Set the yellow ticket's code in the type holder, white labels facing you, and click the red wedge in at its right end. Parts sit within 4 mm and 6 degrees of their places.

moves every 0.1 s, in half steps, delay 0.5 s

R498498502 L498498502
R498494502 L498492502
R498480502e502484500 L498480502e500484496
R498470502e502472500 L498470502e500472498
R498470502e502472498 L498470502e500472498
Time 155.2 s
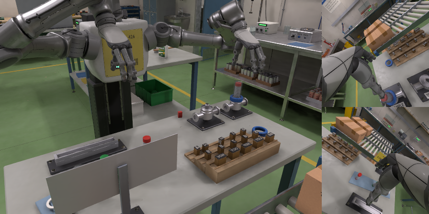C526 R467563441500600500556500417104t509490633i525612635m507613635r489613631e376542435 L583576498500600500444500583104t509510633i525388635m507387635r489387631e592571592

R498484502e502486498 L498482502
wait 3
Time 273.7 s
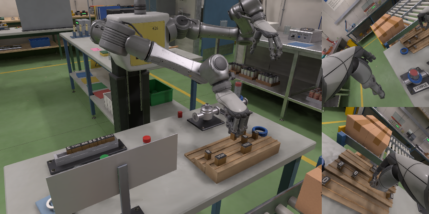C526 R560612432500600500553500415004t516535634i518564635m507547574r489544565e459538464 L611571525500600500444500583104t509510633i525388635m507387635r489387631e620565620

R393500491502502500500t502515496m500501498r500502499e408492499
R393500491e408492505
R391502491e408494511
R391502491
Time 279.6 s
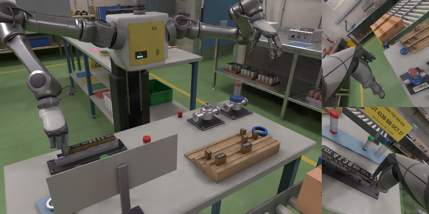C526 R417624421500600500548500412009t516532634i517567635m507548567r489547560e352528499 L611570525500600500444500583104t509510633i525388635m507387635r489387631e620565620

R538442534500484498500m499500502
R561454553500476498500i499500500m500500502
R577474564500472500500m500500502
R584490568500472500500m500500503
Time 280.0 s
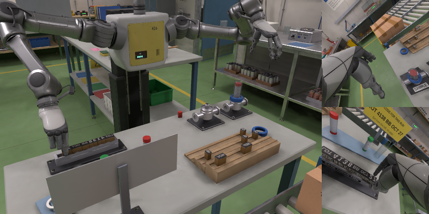C526 R417622421500600500548500412013t515530635i517571635m507547576r489544569e352528499 L611570525500600500444500583104t509510633i525388635m507387635r489387631e620565620

R586498570500470498500
R584500572500470496500
R584500572500470498500
R584498572500470498500e530502460
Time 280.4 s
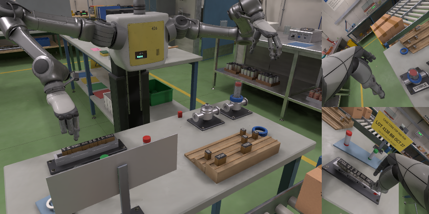C526 R426612429501600499560499420013t515530634i516571635m507547578r489544571e350525503 L611570525500600500444500583104t509510633i525388635m507387635r489387631e620565620

R584498572500470498500e536500456
R586498570500470498500e540502452
R584500570502470498500e549506447
R584498572502470496500
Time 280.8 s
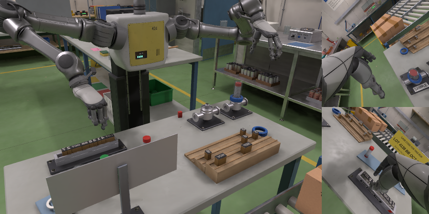C526 R445612444502600499576498435012t515530634i516572635m507546580r489544571e352526500 L611570525500600500444500583104t509510633i525388635m507387635r489387631e620565620

R584498572500470496500e563504445
R584500570500470498500e579488442
R584498570500470498500e591480443
R584498572500470498500e591488445
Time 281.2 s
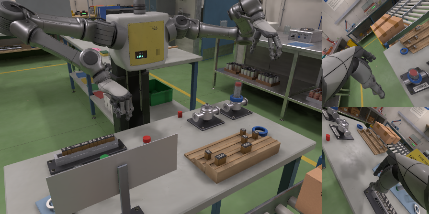C526 R464612459503600499589497454012t515530634i516572635m507546580r489544571e359527491 L611570525500600500444500583104t509510633i525388635m507387635r489387631e619565620

R582498572500470496500e594500451
R582498570500470496500
R584498570500470498500
R582504570500470498500
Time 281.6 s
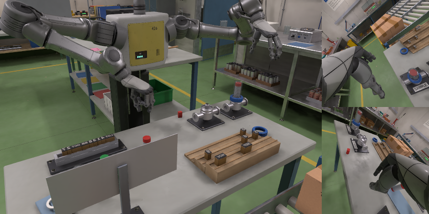C526 R483612474504600500597496476012t515530634i516572635m507546580r489544571e373526479 L611570525500600500444500583104t509510633i525388635m507387635r489387631e620565620

R579514566500470496500
R565530555500476496500
R540546532500484498500
R517550513502490498500
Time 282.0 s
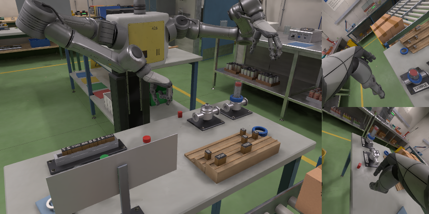C526 R502612490506600500600494499012t515530634i516572635m507546580r489544571e394525468 L611570525500600500444500583104t509510633i525388635m507387635r489387631e620565620

R504538504
R498524500
hold
hold
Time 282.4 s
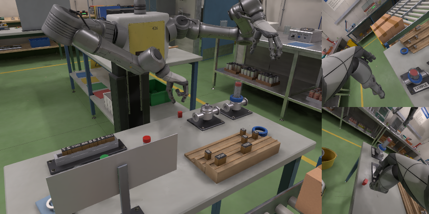C526 R517615502506600501598494517012t515530634i516572635m507546580r489544571e417529461 L611571525500600500444500583104t509510633i525388635m507387635r489387631e620565620

hold
hold
hold
R500498500
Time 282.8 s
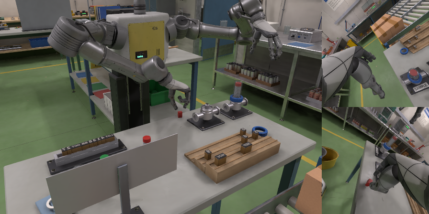C526 R520624504507600502597493522012t515530634i516572635m507546580r489544571e421538459 L611570525500600500444500583104t509510633i525388635m507387635r489387631e620565620

hold
hold
R498500502
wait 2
R498508502500504500500
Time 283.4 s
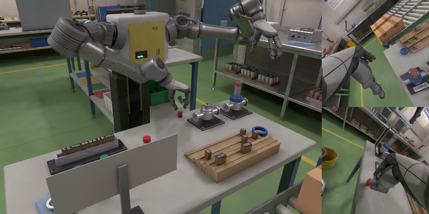C526 R520624504507600502597493522012t515530634i516572635m507546580r489544571e421538459 L611570525500600500444500583104t509510633i525388635m507387635r489387631e620565620

R498520502500508500500e506526498
R498524502
R498524502498504500500
R498518502498504500500
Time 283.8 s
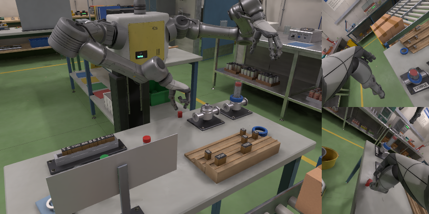C526 R520624504507600502597493522012t515530634i516572635m507546580r489544571e421539459 L611570525500600500444500583104t509510633i525388635m507387635r489387631e620565620

R498510502
R498504502
hold
R498500500
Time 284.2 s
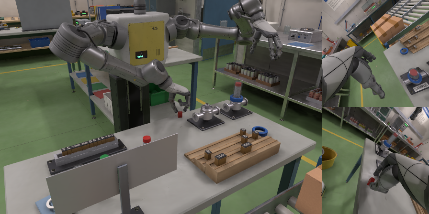C526 R520629504507600502598493518012t515530634i516572635m507546580r489544571e422543459 L611570525500600500444500583104t509510633i525388635m507387635r489387631e620565620

hold
Rt500501500i500498500
Rt501504500i501495500
hold
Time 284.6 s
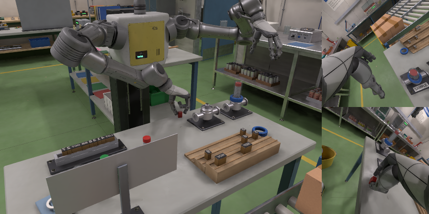C526 R520631504507600501598493516012t515530634i516572635m507546580r489544571e422546458 L611570525500600500444500583104t509510633i525388635m507387635r489387631e620565620

Rt501504500i501494500
Rt500503500i500495500
Rt500503500i500495500
Ri500497499
Rt500508498i501492497m500500498r500500498
Rt501513496i502487495m500500496r500500497
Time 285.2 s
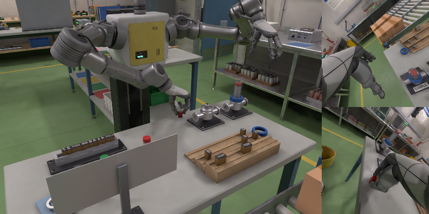C526 R520631504507600501598493516007t516534634i517567636m507547580r489544571e422547458 L611570525500600500444500583104t509510633i525388635m507387635r489387631e620565620

Rt501514495r500500497
R498496502t501515495i502486495m500500496r500500497
R496478502t501515496m500500497r500500497
R494458500t501514496m500500497r500500497
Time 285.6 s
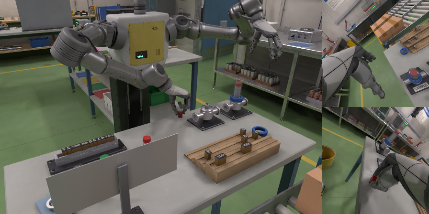C526 R520631504507600501598493516005t516534634i517565636m507547580r489544571e422547458 L611570525500600500444500583104t509510633i525388635m507387635r489387631e620565620

R490432497500506500500t501514496m500500497r500500497
R484414493500514500500t501515495m500500497r500501497
R463418478500520500500t501515495m500500497r500501497e449424519
R442434461500522502500t501515495m500500497r500501497e425428526
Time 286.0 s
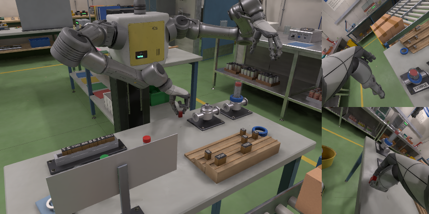C526 R520630504507600501598493516004t516535634i517564635m507547576r489544567e422546458 L611570525500600500444500583104t509510633i525388635m507387635r489387631e620565620

R427460446500524502500t501514496m500500497r500501498e422426536
R419484438500524502500t501514496m500501497e426428542
R417496436502524502500t501514496r500502499e424448542
R417500436502524502500t501515495e422470542
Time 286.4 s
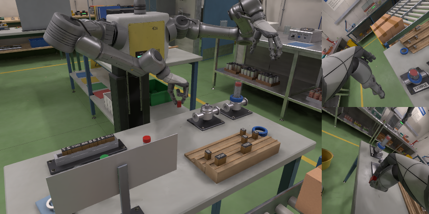C526 R517615502507600500599493510004t516535634i517564635m507547572r489544563e418535460 L611570525500600500444500583104t509510633i525388635m507387635r489387631e620565620

R417502434500524502500t501515495e418486542
R417502434500524502500t501515496e416502542
R417500436500524502500t500514496e414516544
R417500436500526502500t500514496e416526548
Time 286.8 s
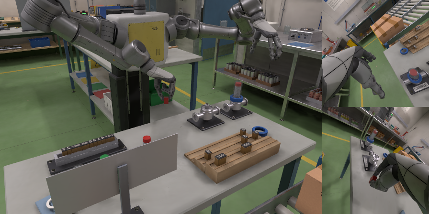C526 R501608490506600500599494491004t516535634i517564635m507548569r489546561e400519467 L611570525500600500444500583104t509510633i525388635m507387635r489387631e620565620

R417500436500526502500t500515495e424530550
R419500436498524502500t500515495e432528549
R419500434498524504500t500515495e442520547
R417500436500524504500t500514496
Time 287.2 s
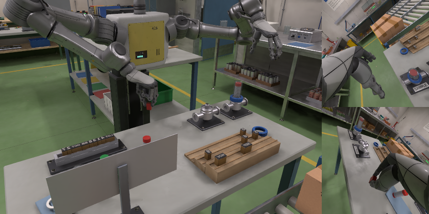C526 R483608476506600500596494473004t516535634i517564635m507548568r489547560e381517478 L611570525500600500444500583104t509510633i525388635m507387635r489387631e620565620

R419498438500524502500t500514496
R419496436498526502500t500514495
R419498436498526502500t500515495
R419498436500524502500t500515495
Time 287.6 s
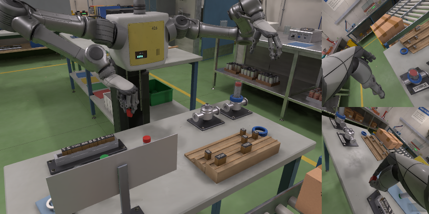C526 R467608463506600499590494457004t516535634i517564635m507548568r489547560e362523489 L611570525500600500444500583104t509510633i525388635m507387635r489387631e620565620

R419498436500524502500t500515496
R421498436498524502500t500514496
R419498438498524502500t500514496
R419498438500524502500t500515495
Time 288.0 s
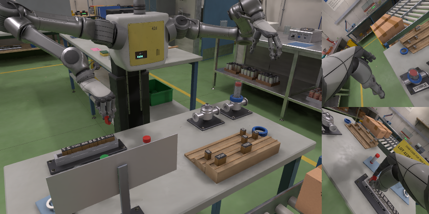C526 R447608447504600498579496439004t516535634i517564635m507548568r489547560e352525500 L611570525500600500444500583104t509510633i525388635m507387635r489387631e620565620

R423504438500524502500t500515495
R429514444498522502500t500515495
R452530460498514502500t500514495
R477544483498508502500t500514496
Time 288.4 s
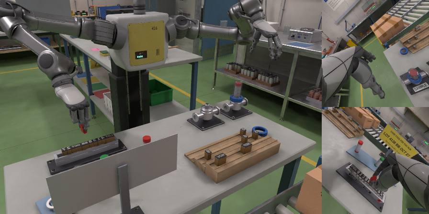C526 R429608432503600498567497426004t516535634i517564635m507548568r489547560e348526506 L611570525500600500444500583104t509510633i525388635m507387635r489387631e620565620

R496538496t500515496
R502526504t500515496
R502512506t500515495
Rt500515495
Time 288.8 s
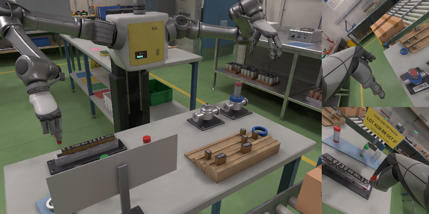C526 R412611419502600498553497416004t516535634i517564635m507548568r489547560e348526507 L611570525500600500444500583104t509510633i525388635m507387635r489387631e620565620

Rt500515495
Rt500514495
Rt500514495
Rt500515495
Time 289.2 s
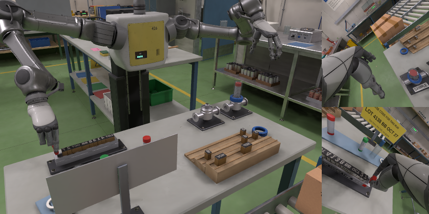C526 R411619418501600498551497414004t516535634i517564635m507548568r489547560e350526503 L611570525500600500444500583104t509510633i525388635m507387635r489387631e620565620

R502496504t500515496
R504496504t500515496
Rt499515496
Rt499515495
R500498504t499515495
